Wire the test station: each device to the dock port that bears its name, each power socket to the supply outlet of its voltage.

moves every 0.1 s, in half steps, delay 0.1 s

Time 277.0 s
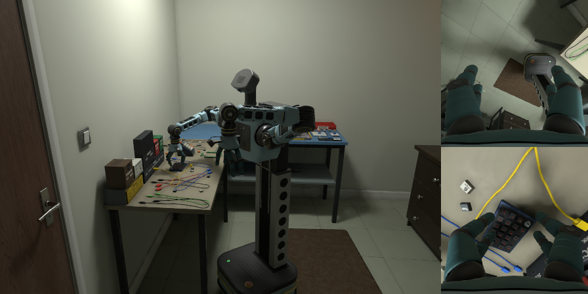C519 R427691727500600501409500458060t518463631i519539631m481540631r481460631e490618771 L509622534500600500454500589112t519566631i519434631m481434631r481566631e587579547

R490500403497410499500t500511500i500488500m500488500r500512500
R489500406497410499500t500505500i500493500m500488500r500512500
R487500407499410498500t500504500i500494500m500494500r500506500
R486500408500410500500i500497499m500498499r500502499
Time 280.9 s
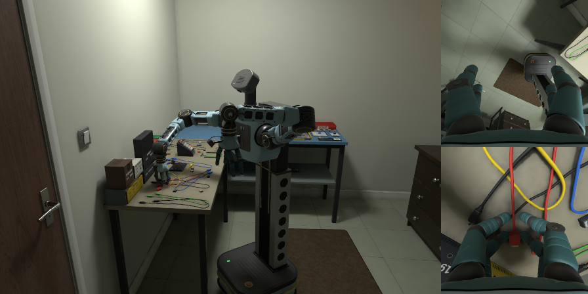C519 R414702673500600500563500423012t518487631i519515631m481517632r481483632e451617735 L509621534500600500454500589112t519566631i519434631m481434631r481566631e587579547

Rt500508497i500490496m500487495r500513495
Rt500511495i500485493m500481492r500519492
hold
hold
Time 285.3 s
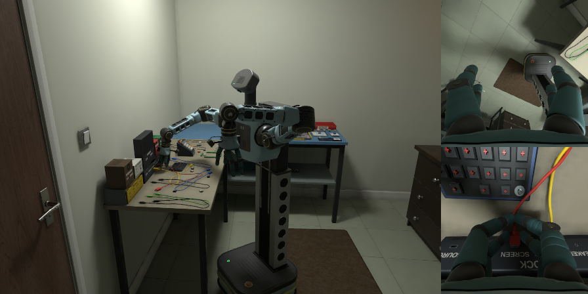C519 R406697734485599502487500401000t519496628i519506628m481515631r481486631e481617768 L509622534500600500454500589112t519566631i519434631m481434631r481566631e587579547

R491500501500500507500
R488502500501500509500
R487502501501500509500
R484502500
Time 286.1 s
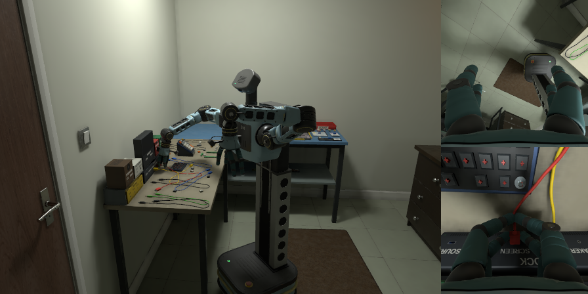C519 R404697734480598503487500401000t519496628i519506628m481515631r481486631e480617767 L510621534500600500454500589112t519566631i519434631m481434631r481566631e587579547

hold
hold
hold
R497500499t500522484i500466471m500456466r500543466
R514498496498500501500t500509494i500481488m500471484r500528484
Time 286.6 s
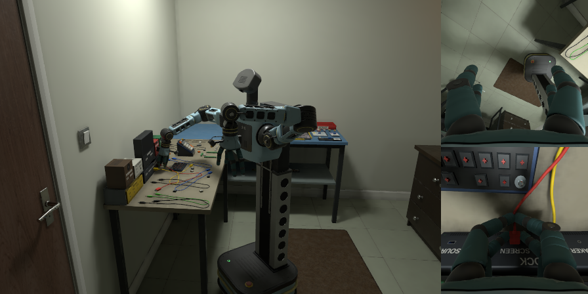C519 R404697734480598503487501401000t519496628i519506628m481515631r481486631e479617767 L511621534500600500454500589112t519566631i519434631m481434631r481566631e586578547

R517498497t500492502i500504501m500495498r500504498
Rt500485503i500514503m500505500r500495500
Rt500485503i500516503m500505500r500495500
Rt500488503i500512503m500505500r500496500
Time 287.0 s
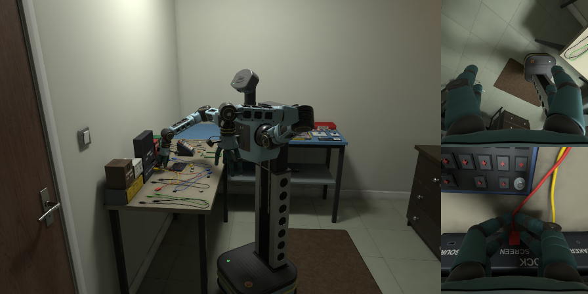C519 R404697734479598503487500401004t519489629i519509629m481516631r481483631e481617768 L509622534500600500454500589112t519566631i519434631m481434631r481566631e587579547

Rt500497501i500505501m500502500r500498500
R504498500i500501500r500500499
R510484496t500508497i500488496m500488496r500512496
R515468491t500504500i500497500m500497500r500503500
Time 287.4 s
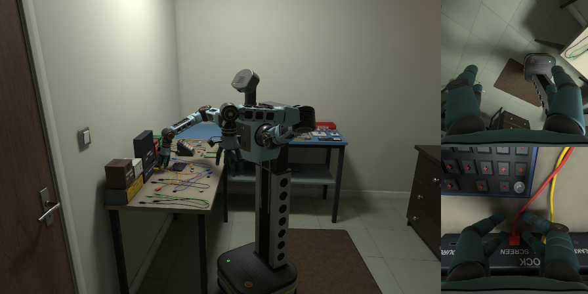C519 R405697734479598503487500401025t519479631i519520631m481520631r481480631e482617768 L510621534500600500454500589112t519566631i519434631m481434631r481566631e587579547

R516464472501502497500t500509497i500486495m500486495r500513496
R513470448499502494500t500511496i500483493m500483493r500516493
R505484417498500489500t500498501i500504502m500504502r500496502
R501492391497500488500i500511504m500511504
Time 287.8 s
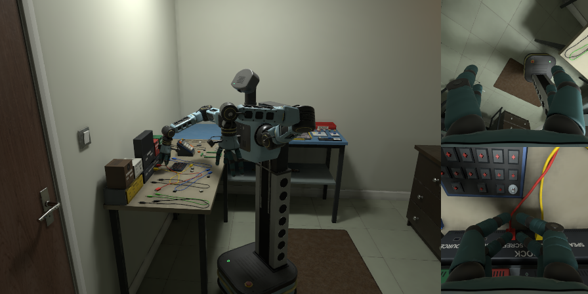C519 R407692730481598503486500401001t519489628i519507627m481507627r481492627e482617768 L510621534500600500454500589112t519566631i519434631m481434631r481566631e587579547

R499498376498500485500
R501498368498502485500
R502498365498502485500e404496416
R502498365498500485500
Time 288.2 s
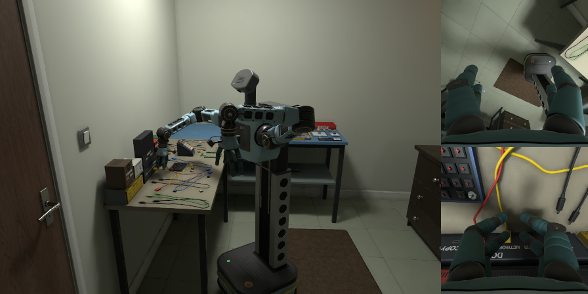C519 R407691711489599502486500401017t519483631i519516631m481517631r481483631e470617760 L509622534500600500454500589112t519566631i519434631m481434631r481566631e587579547

R500498373498500485500
R500500385497500488500
R502502407496500490500
R504502430498500492500
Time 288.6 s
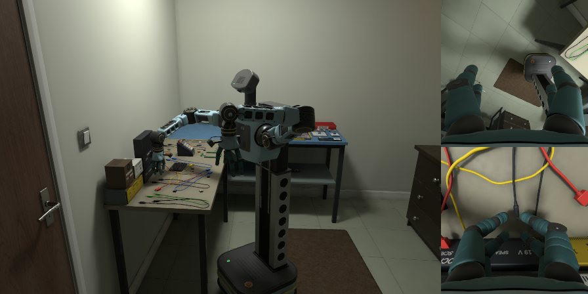C519 R406691689498600501486501401018t519483631i519517631m481517631r481483631e456616745 L509622534500600500454500589112t519566631i519434631m481434631r481566631e587579547

R503500458
hold
R504500495
hold
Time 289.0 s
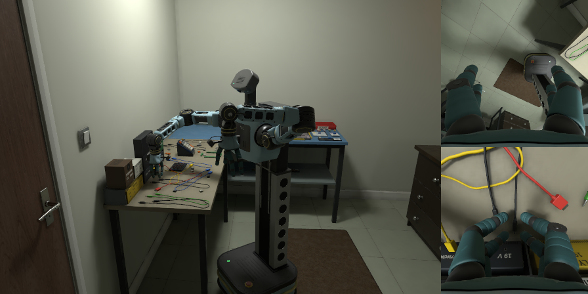C519 R406691679502600500485500401018t519483631i519517631m481517631r481483631e452616738 L509622534500600500454500589112t519566631i519434631m481434631r481566631e587579547

hold
hold
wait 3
R504500502
hold
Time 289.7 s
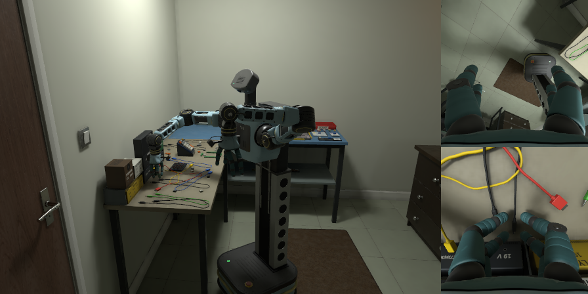C519 R406691679501600500486500401018t519483631i519517631m481517631r481483631e452616738 L509622534500600500454500589112t519566631i519434631m481434631r481566631e587579547

hold
hold
R502514499500506496500i500499500r500501500
R501528497498512489500m500499500
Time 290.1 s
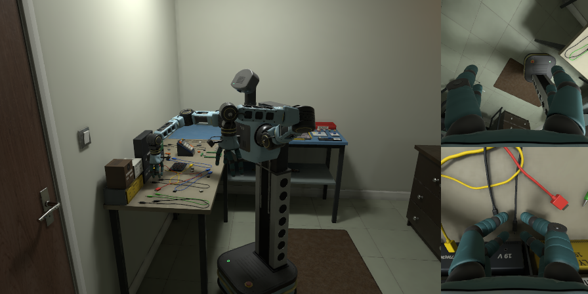C519 R406691680502600500485500401018t519483631i519517631m481517631r481483631e452616739 L509621534500600500454500589112t519566631i519434631m481434631r481566631e587579547

R499542498497512488500
R499546498496510490500
R502540499
R504530500
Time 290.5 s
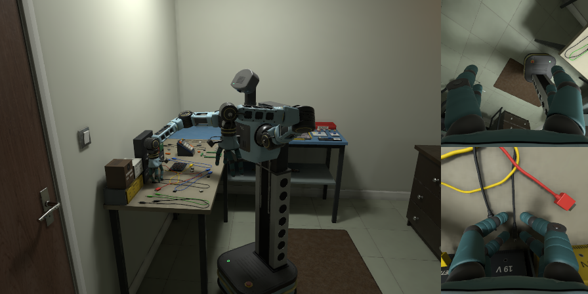C519 R405698679508600498479500402017t519483631i519516631m481517631r481484631e451619736 L509622534500600500454500589112t519566631i519434631m481434631r481566631e587579547

R504518500
hold
R504502500
Rt500505500i500496500m500496500r500505500
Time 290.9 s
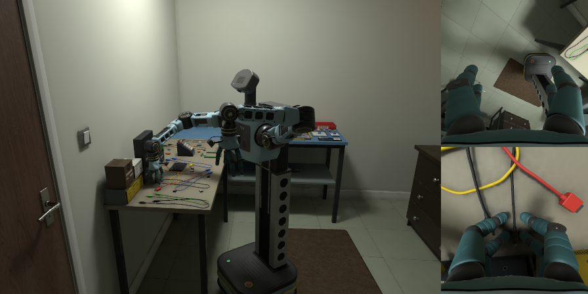C519 R405701679508600498478500402017t519483631i519516631m481517631r481484631e451621735 L509621534500600500454500589112t519566631i519434631m481434631r481566631e587579547

hold
Rt500505500i500496500m500496500r500505500
Rt500505500i500496500m500496500r500505500
Rt500505500i500496500m500498500r500503500
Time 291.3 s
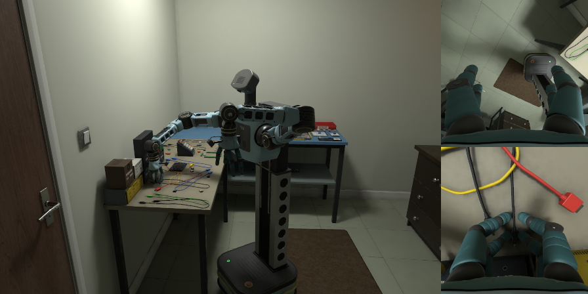C519 R405701679508600498478500402008t519488631i519512631m481513631r481488631e451620735 L509621534500600500454500589112t519566631i519434631m481434631r481566631e587579547

Rt500505500i500496500m500501500r500500499
Rt500505500i500496500r500500499
Ri500496500
Rt500505500i500495500
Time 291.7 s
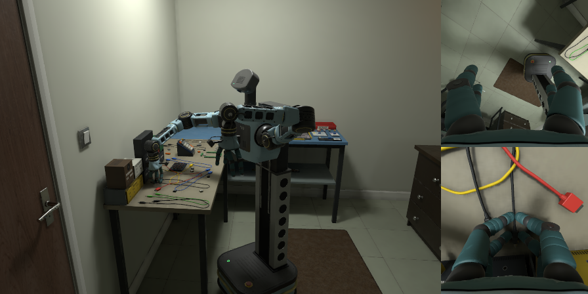C519 R405701679508600498478500402000t519494631i519509631m481514631r481488631e451620735 L509622534500600500454500589112t519566631i519434631m481434631r481566631e587579547

Rt500506500i500495500
Ri500494499
Ri500492499
Rt500506497i500492497m500495499r500504499
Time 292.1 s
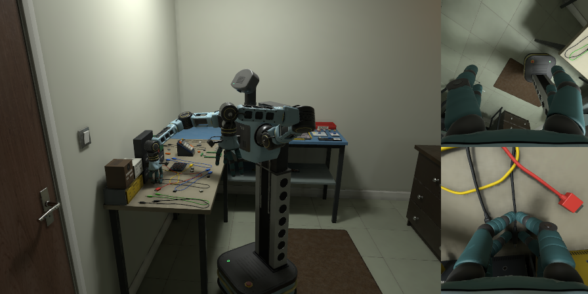C519 R405701679508600498478499402000t519496633i519509633m481514631r481488631e451621735 L509621534500600500454500589112t519566631i519434631m481434631r481566631e587579547

Rt500510495i500486493m500489496r500511496
Rt500515492i500479488m500482492r500517492
Rt500516491i500476487m500480491r500519491
R503498498m500481491
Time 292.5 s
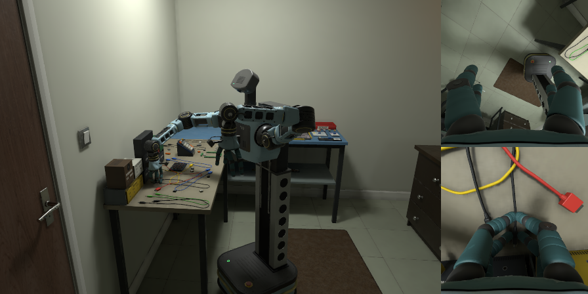C519 R405701679508600498478499402000t519497632i519508633m481512631r481490630e451621735 L509622534500600500454500589112t519566631i519434631m481434631r481566631e587579547

R505492492500494500500
R503486482500484500500
R503488467500468500500e485498460
R503494458500460500500
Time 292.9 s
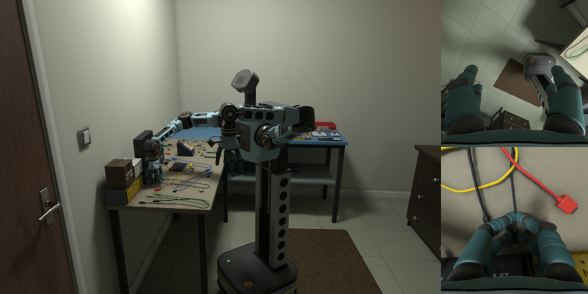C519 R405700678509600498484499401000t519497632i519508633m481512631r481490630e451620734 L509621534500600500454500589112t519566631i519434631m481434631r481566631e587579547

R503504463501464502500
R503510475501476502500t500514492i500478488m500482492
R504510488501488502500t500506495i500487492m500489495r500511495
R504504495500494500500t500493498i500501497m500499499r500500499 L507500500
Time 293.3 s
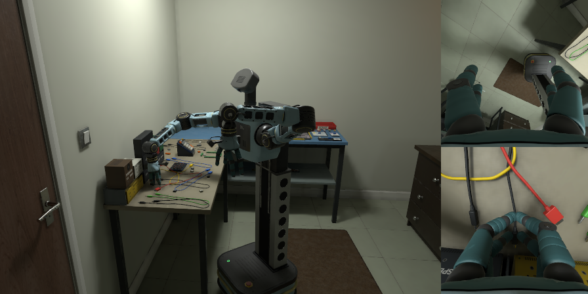C519 R405701672509600500503500400000t519497632i519508633m481512631r481490630e448620729 L509622534500600500454500589112t519566631i519434631m481434631r481566631e587579547

Rt500487500i500509499m500505501r500494501
R504500500r500494501
Rm500505500r500494500
Rm500502500r500497500
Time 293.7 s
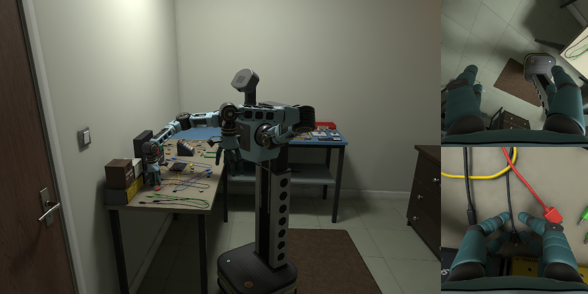C519 R405701672509600500505500400013t519485631i519514631m481515631r481485631e448620728 L509621534500600500454500589112t519566631i519434631m481434631r481566631e588579547

Rr500499500
R504492500t500498500i500502500m500501500
R504474500501500502500
R506456501500500504500
R507446500499500510500
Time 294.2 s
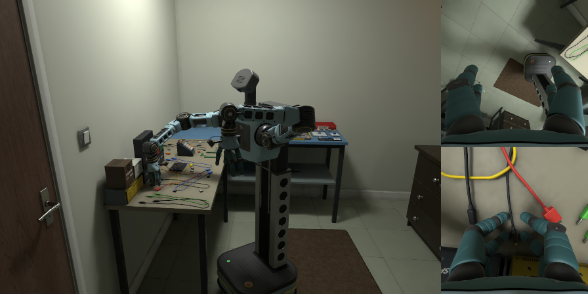C519 R405700671509600500505500400018t519483632i519517631m481517631r481483631e448620728 L509621534500600500454500589112t519566631i519434631m481434631r481566631e588579547

R509452499498500513500
R507468500
R504486500500500504500
R503496501501500502500
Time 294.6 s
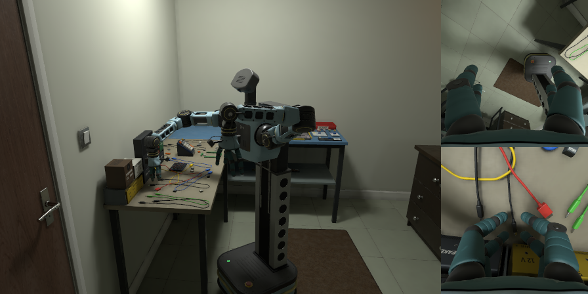C519 R405692671503600500505499400020t519482632i519518631m481518631r481483631e449617732 L510621534500600500454500589112t519566631i519434631m481434631r481566631e588579547

hold
hold
R514498519500502500500
R523498542
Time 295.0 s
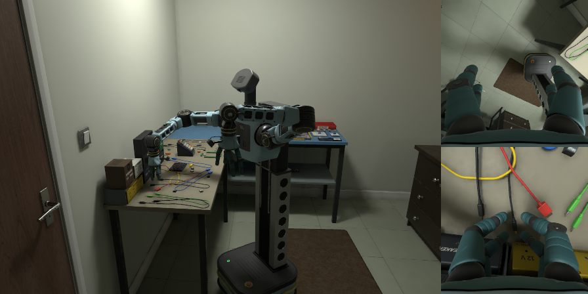C519 R405691672502600500505500400020t519482632i519518631m481518631r481483631e450617732 L509621534500600500454500589112t519566631i519434631m481434631r481566631e587579547

R535498568500504500500
R541500583
R538502578502504499500
R533502562
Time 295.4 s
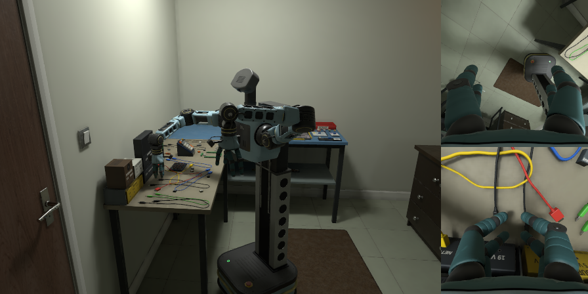C519 R410691681501600500503500400020t519482632i519518631m481518631r481483631e454616742 L509621534500600500454500589112t519566631i519434631m481434631r481566631e588579547

R520502537502502499500
hold
hold
hold
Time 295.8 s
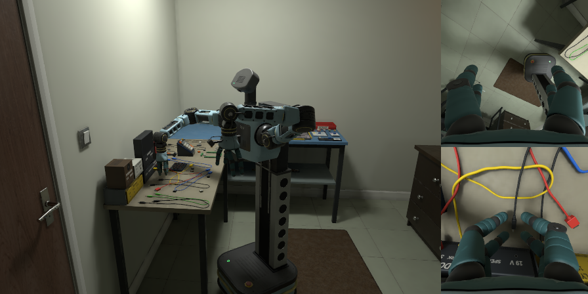C519 R413691689502600500502500400020t519482632i519518631m481518631r481483631e459616749 L510621534500600500454500589112t519566631i519434631m481434631r481566631e587579547

hold
R507516500500508500500
R511532498500516500500
R511546498500518500500
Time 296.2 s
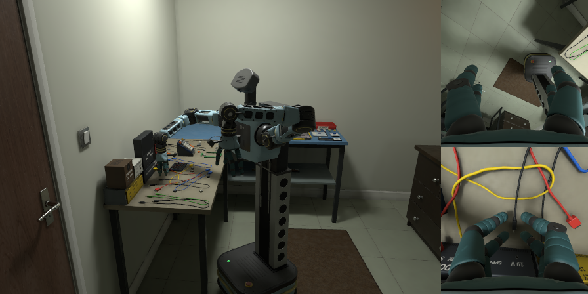C519 R413693690502600500499500400020t519482632i519518631m481518631r481483631e459617749 L510621534500600500454500589112t519566631i519434631m481434631r481566631e587579547

R511550498501516502500e487510482
R507542500
R506532499
hold
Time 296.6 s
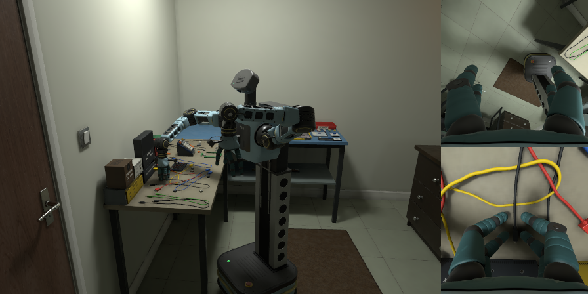C519 R414700689501600500491501400020t519482632i519518631m481518631r481483631e458618747 L509622534500600500454500589112t519566631i519434631m481434631r481566631e587579547

R504508500
hold
Rt500506500i500494500m500495500r500505500
hold
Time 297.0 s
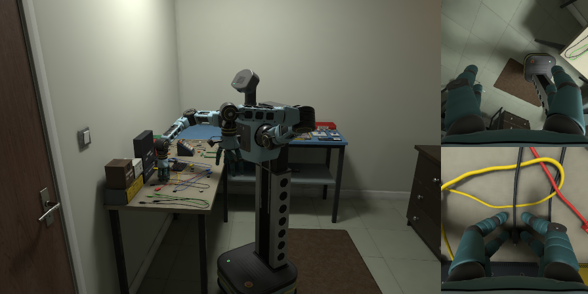C519 R414702689501600500491500400019t519482632i519518631m481518631r481483631e458618747 L510621534500600500454500589112t519566631i519434631m481434631r481566631e587579547

Rt500506500i500494500r500505500
Rt500502499i500498499m500499499r500501499
Rt500508497i500490496m500490496r500510496
Rt500512494i500483492m500483492r500517492
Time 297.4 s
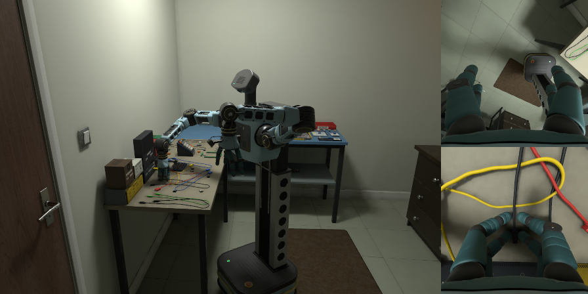C519 R414702689501600500491501400007t519489631i519511631m481514631r481487631e458618747 L510621534500600500454500589112t519566631i519434631m481434631r481566631e587579547

Rt500514494i500480490m500478490r500522490
Ri500481490r500521490
hold
Rm500480490r500520490
Rt500511495i500482491m500481491r500519491
Ri500483492m500482492r500518491
Rt500510495i500484492m500483492r500517492
R503492498i500485493m500484493
R499476498t500510496r500516493
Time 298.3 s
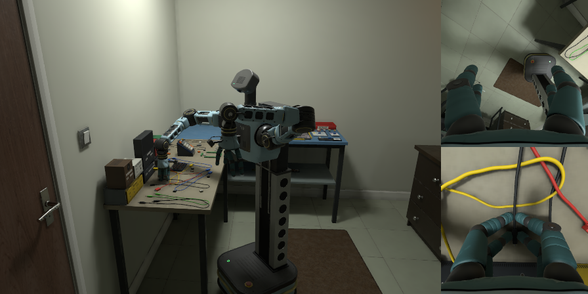C519 R414702689501600500491501400001t519491630i519509630m481511630r481490630e458618747 L510621534500600500454500589112t519566631i519434631m481434631r481566631e587579547

R492456495499502503500t500518490i500474484m500472484r500528483
R485442495500502504500t500527482i500461469m500460469r500540468
R471450492501504509500t500530478i500458463m500457463r500543462
R455474488502504511500
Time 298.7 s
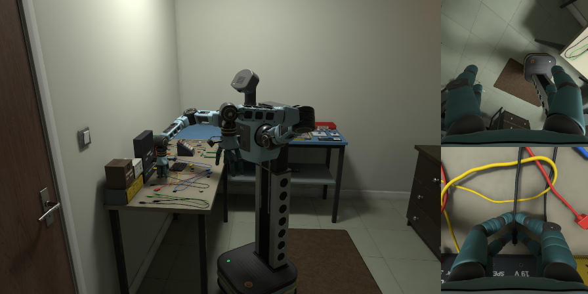C519 R413696689500600500490500400000t519492630i519508630m481510630r481490630e458617748 L509621534500600500454500589112t519566631i519434631m481434631r481566631e587579547

R451504485503504512500
R457526487502504511500
R473530491501502509500
hold
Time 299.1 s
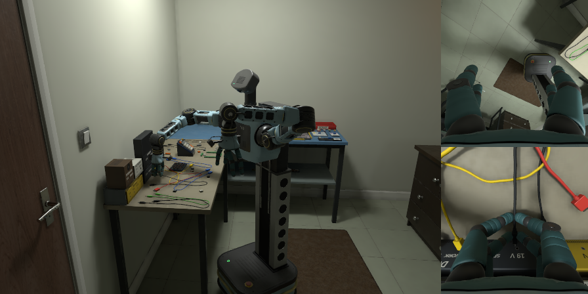C519 R405694687494600501488501401000t519492630i519508629m481510630r481490630e455617744 L509621534500600500454500589112t519566631i519434631m481434631r481566631e587579547

hold
hold
R504500500
hold
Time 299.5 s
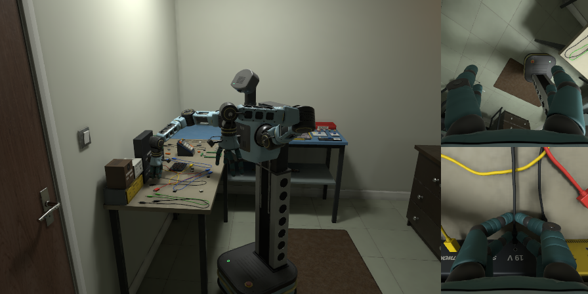C519 R403697686492600501488500401000t519492630i519508629m481510630r481490630e455618743 L510621534500600500454500589112t519566631i519434631m481434631r481566631e587579547

hold
R500500500500502500500
R496500498
R494500499
R494500499500502500500
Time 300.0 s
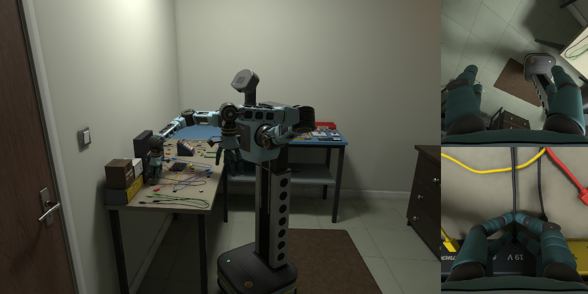C519 R402697686492600501487500401000t519492630i519508629m481510630r481490630e455618742 L510621534500600500454500589112t519566631i519434631m481434631r481566631e587579547

R494500501
R494500501
R496498500
R496498500
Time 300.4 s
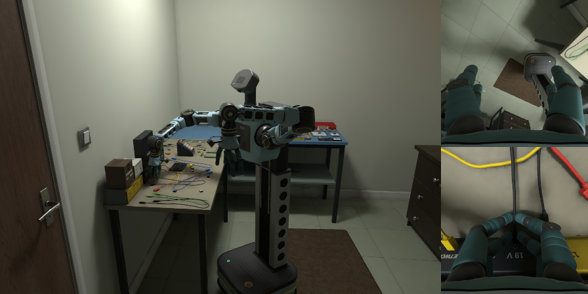C519 R400697686492600501486500401000t519492630i519508629m481510630r481490630e454618741 L509621534500600500454500589112t519566631i519434631m481434631r481566631e587579547

R494500501499500503500
R491500501
R489502502500500504500
R487502501
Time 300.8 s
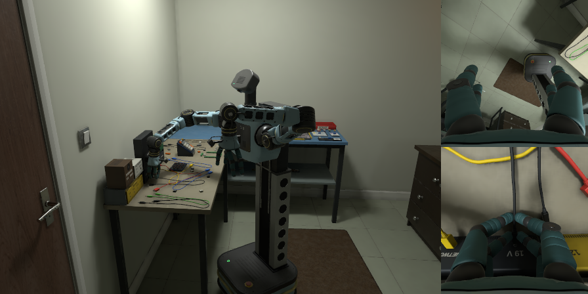C519 R399697687492600501486500401000t519492630i519508629m481510630r481490630e454618741 L510621534500600500454500589112t519566631i519434631m481434631r481566631e587579547

R485502502500500504500
R482502502500500504500
R479502504500500504500
R480502503
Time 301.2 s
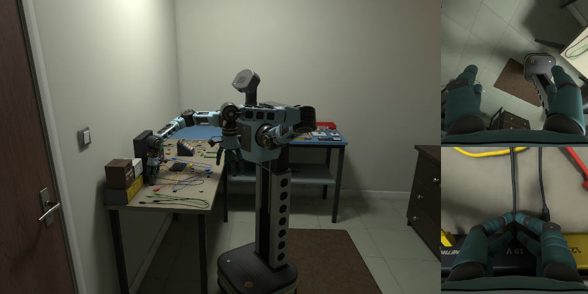C519 R397697687490599501486500401000t519492630i519508629m481510630r481490630e453618740 L510621534500600500454500589112t519566631i519434631m481434631r481566631e587579547

R479502504
R474502504
hold
hold
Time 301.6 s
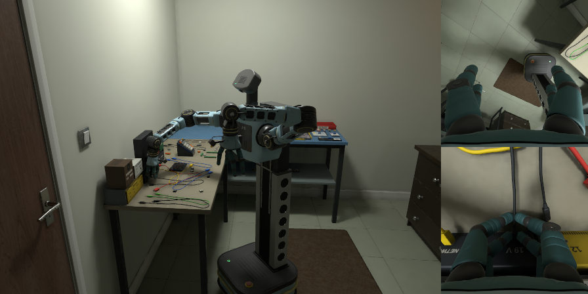C519 R397697687490599502486500401000t519492630i519508629m481510630r481490630e453619739 L511621534500600500454500589112t519566631i519434631m481434631r481566631e587579547

hold
R498504501500500500500 L494504501
R498504501501500502500 L496504500
hold
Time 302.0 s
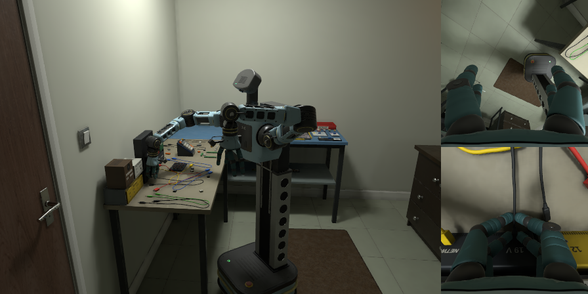C519 R397697687490599501486500401000t519492630i519508629m481510630r481490630e453619739 L510621534500600500454500589112t519566631i519434631m481434631r481566631e586578547

hold
hold
hold
R498502501499502503500t500529480i500460465m500459465r500542464
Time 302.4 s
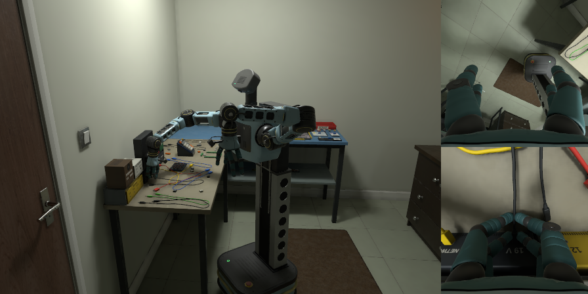C519 R397697687490599502486501401000t519492630i519508629m481510630r481490630e453619740 L510622534500600500454500589112t519566631i519434631m481434631r481566631e587579547

R503502501t500520488i500470479m500469479r500532478
R503502501498500501500t500503498i500492496m500490496r500510495
R503502501498500501500t500494501i500506501m500504501r500496501
Rt500493502i500508502m500505502r500495501
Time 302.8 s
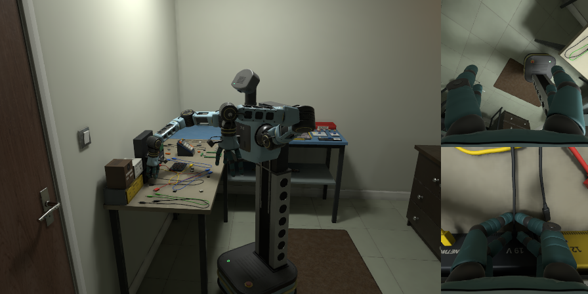C519 R397697687489599501486500401002t519491630i519508629m481511630r481489630e454618741 L509622534500600500454500589112t519566631i519434631m481434631r481566631e587579547

Rt499493502i500509502m500505501r500495501
Rt499497501i500505502
R506496499t500498500i500503500m500503500r500497500
R514480496
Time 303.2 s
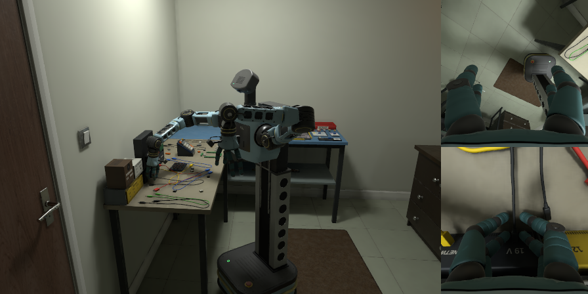C519 R397697687488599501486499401016t518484632i519516631m481516631r481484631e454619741 L509622534500600500454500589112t519566631i519434631m481434631r481566631e587579547

R522464489m500501500r500499500
R530462465501504497500
R537474435499508494500
R545488402499512491500
